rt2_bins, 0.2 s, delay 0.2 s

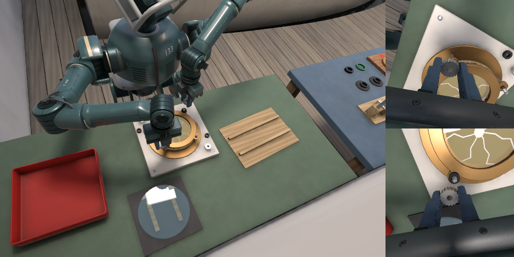R 439 -75 964, -1 0 -100, 4 100 0, 26. L 286 77 963, 1 -1 -100, 97 25 1, 27. Base. Camera 785 -196 1652, -45 30 -84, 39 91 11

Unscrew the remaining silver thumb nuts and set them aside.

0 131 124 105 128 128 114 217 125 131 105 128 127 121 216 128 128 128
